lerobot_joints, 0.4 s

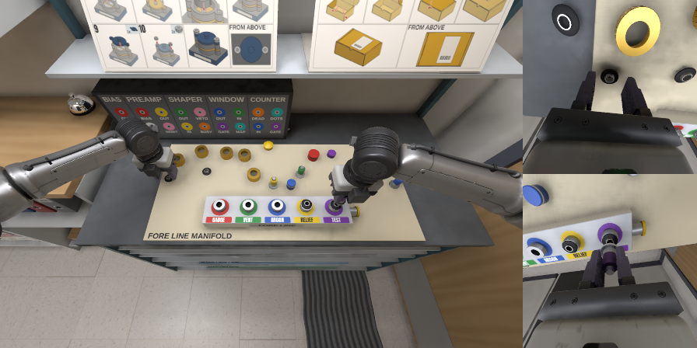R joints 83 49 -86 118 85 -91 68, 456 -208 127, 0 0 -100, 0 -100 0, 21. L joints 84 48 -98 89 86 -77 42, 571 305 46, 0 0 -100, 0 -100 0, 43. Torso joints 290. Base. Head 0 59. Camera 228 0 604, 52 0 -85, 0 -100 0
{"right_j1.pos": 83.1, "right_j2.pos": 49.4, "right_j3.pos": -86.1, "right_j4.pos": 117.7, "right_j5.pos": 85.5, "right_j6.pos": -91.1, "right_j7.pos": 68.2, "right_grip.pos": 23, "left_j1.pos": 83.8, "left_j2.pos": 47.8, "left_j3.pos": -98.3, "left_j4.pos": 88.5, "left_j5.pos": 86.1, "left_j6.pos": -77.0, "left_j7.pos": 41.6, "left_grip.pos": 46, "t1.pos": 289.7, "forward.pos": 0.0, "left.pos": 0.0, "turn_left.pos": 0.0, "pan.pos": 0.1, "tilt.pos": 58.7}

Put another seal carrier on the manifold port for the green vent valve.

{"right_j1.pos": 80.7, "right_j2.pos": 49.2, "right_j3.pos": -87.1, "right_j4.pos": 117.2, "right_j5.pos": 82.7, "right_j6.pos": -89.3, "right_j7.pos": 67.9, "right_grip.pos": 0, "left_j1.pos": 82.0, "left_j2.pos": 47.3, "left_j3.pos": -98.5, "left_j4.pos": 87.6, "left_j5.pos": 85.0, "left_j6.pos": -75.4, "left_j7.pos": 41.5, "left_grip.pos": 3, "t1.pos": 289.8, "forward.pos": 0.0, "left.pos": 0.2, "turn_left.pos": 0.0, "pan.pos": 0.0, "tilt.pos": 58.7}
